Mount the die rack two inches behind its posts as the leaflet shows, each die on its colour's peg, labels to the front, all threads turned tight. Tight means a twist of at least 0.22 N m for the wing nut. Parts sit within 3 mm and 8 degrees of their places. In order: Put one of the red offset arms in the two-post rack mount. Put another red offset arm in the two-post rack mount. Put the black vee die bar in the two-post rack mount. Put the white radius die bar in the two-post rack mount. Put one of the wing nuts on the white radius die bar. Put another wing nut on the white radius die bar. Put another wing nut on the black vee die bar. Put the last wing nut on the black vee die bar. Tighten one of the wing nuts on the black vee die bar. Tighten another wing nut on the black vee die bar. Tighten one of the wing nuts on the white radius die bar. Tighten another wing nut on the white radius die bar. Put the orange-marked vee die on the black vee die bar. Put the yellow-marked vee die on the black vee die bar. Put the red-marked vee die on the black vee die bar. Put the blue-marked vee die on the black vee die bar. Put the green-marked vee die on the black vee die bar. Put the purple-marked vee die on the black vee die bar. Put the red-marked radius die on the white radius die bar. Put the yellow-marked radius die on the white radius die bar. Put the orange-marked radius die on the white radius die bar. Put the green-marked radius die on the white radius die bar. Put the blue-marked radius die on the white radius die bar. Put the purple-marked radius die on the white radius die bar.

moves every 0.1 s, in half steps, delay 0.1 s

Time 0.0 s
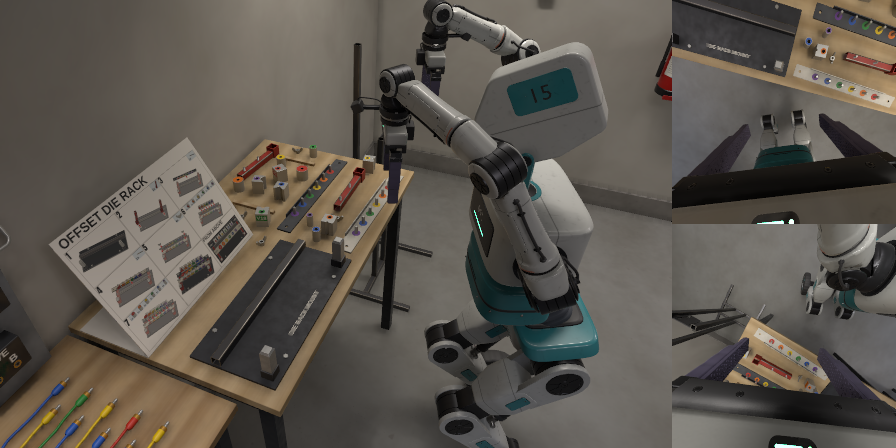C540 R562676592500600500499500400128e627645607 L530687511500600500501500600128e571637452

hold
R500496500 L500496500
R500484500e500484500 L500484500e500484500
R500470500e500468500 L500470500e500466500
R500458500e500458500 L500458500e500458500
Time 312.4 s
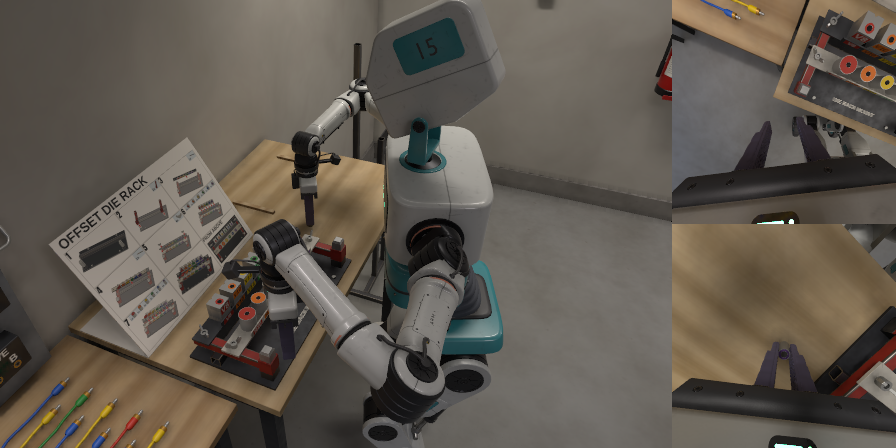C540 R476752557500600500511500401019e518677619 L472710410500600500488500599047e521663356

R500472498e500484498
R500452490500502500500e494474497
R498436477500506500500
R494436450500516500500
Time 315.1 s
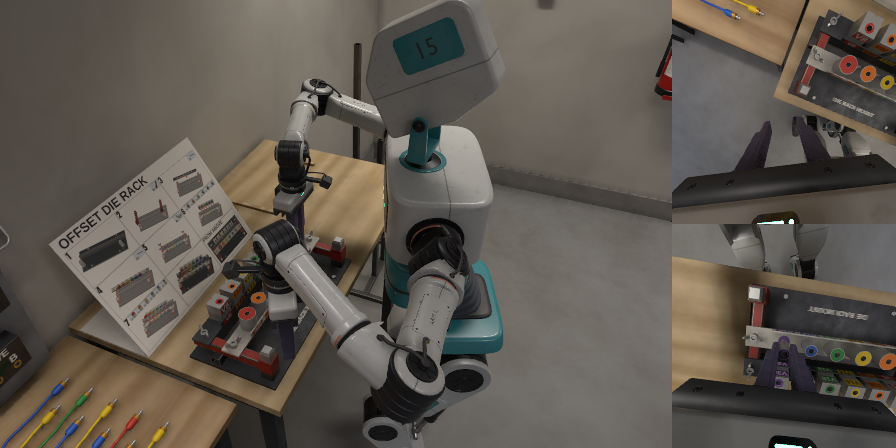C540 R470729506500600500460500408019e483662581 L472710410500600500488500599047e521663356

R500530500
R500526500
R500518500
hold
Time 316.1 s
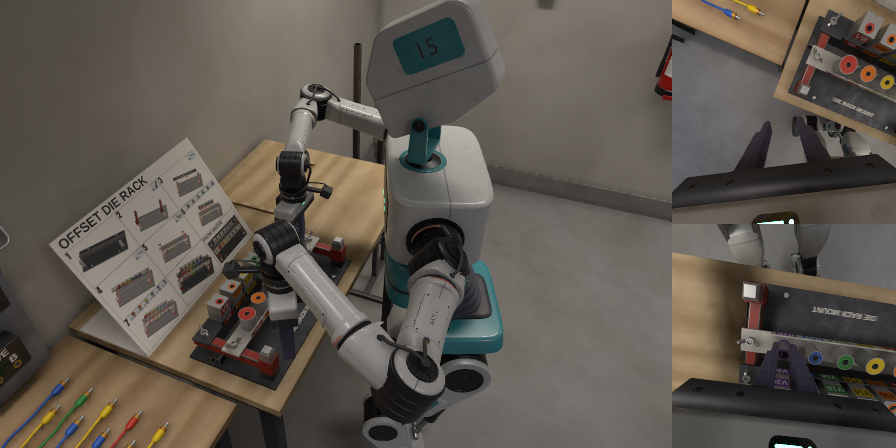C540 R470735506500600500461500408019e482665581 L472710410500600500488500599047e521663356

hold
hold
R500500500
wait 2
R500484500 L500488500
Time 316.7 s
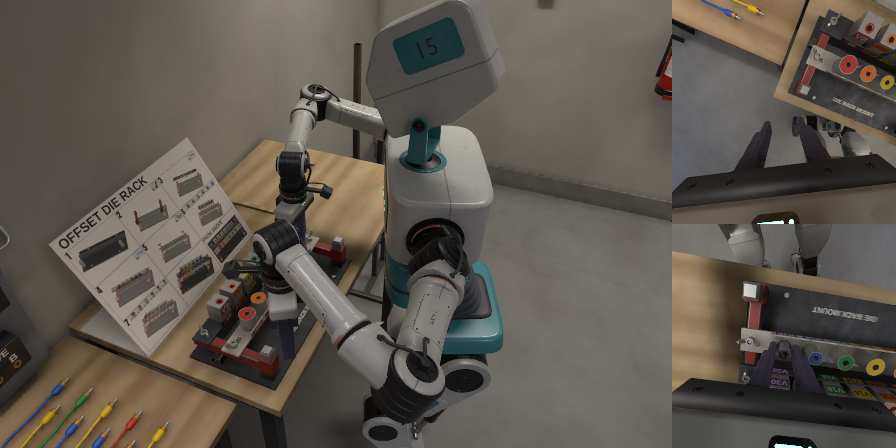C540 R470736506500600500461500408029e482665581 L472710410500600500488500599047e521663356

R500468502500502500540 L500474500
R501448508502502500540 L502454500
R505432519502500500540 L502442500
R511424546500500500540e530464541 L502450500
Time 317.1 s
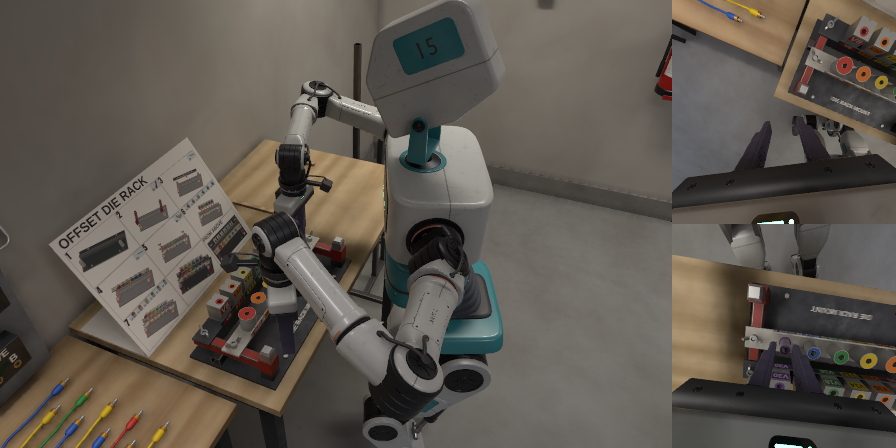C540 R470727508500600500461500408029e484660582 L473703410500600501488499599047e520660357

R517424574500500498540e545466562 L500468500
R521420586500498498540e555472572 L500484500
R520418590e562476571
R519424586500500498500
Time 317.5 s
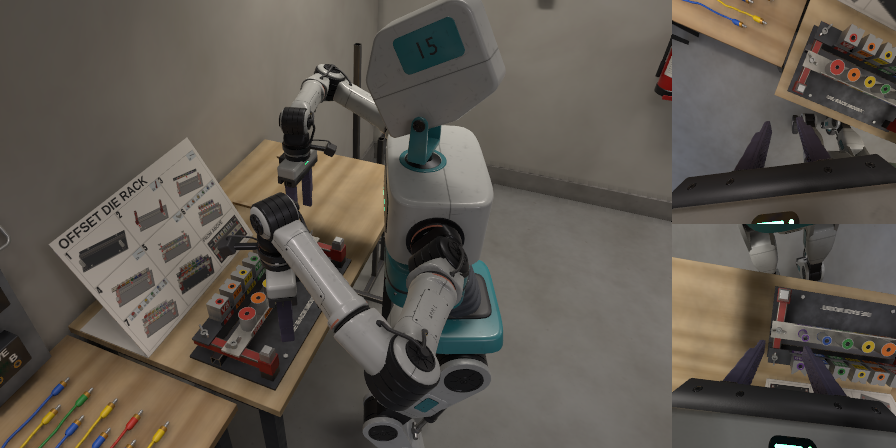C540 R474709524499600500461499408075e496653598 L473697409500600501488499599047e519659358

R518434576
R514452555e542482531
R507470533e532478517
R503486517e515486506
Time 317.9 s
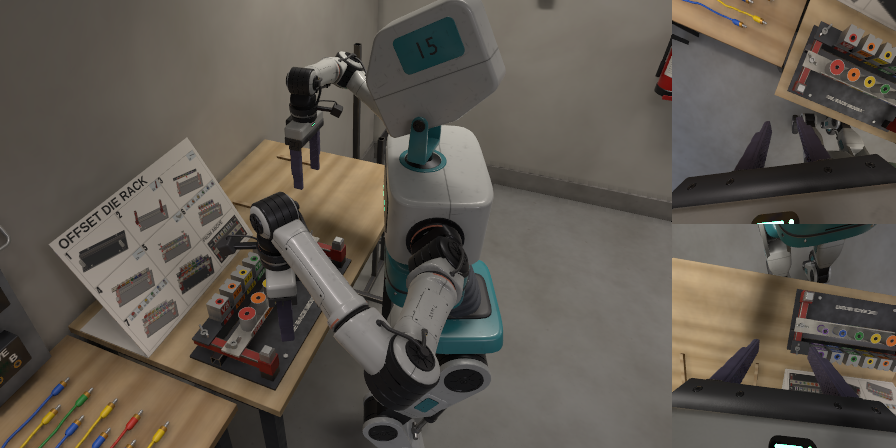C540 R477696538500600499461499408090e506650606 L473697409500600501488500599047e519659358

hold
hold
hold
hold
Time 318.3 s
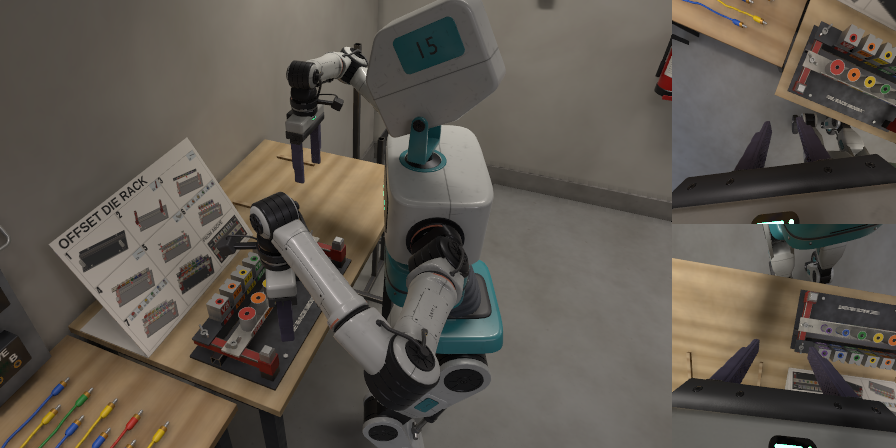C540 R478695539500600500461500408090e506649606 L473697409500600500488500599047e519658358

hold
hold
hold
hold
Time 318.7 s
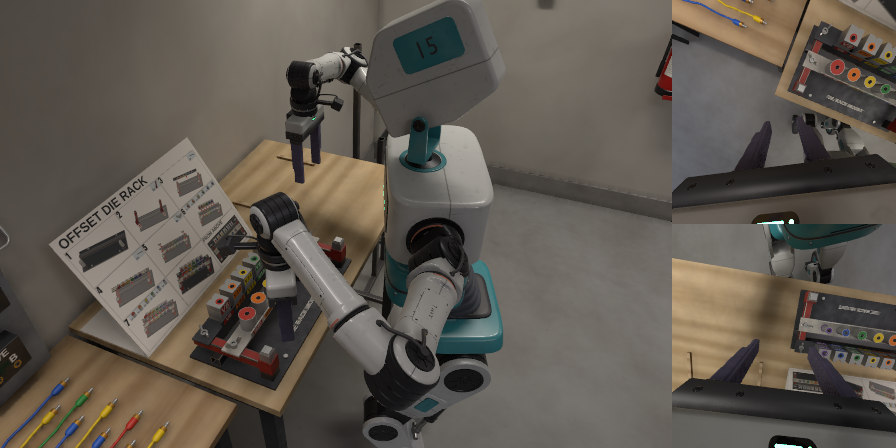C540 R478695539500600500461500408090e506649606 L473697409500600500488500599047e519658358

hold
hold
hold
hold
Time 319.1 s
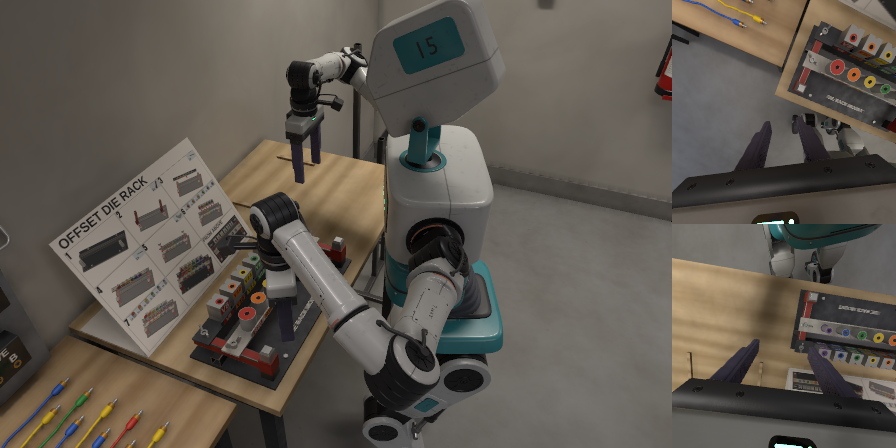C540 R478695539500600500461500408090e506649606 L473697409500600500488500599047e519658358

done
